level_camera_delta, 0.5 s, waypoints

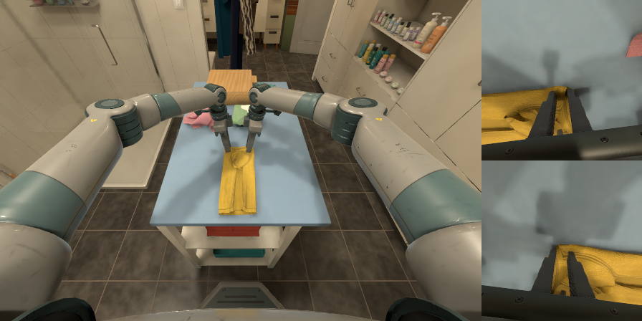R 37 620 595, -14 99 -7, 0 -7 -100, 22. L -60 620 596, 14 99 -7, 0 7 100, 22. Base. Head 0 50. Camera 637, 0 77 64, 100 0 0

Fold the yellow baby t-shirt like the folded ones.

R500501500501500500491 L500501499501500500491 B500500500 E499500
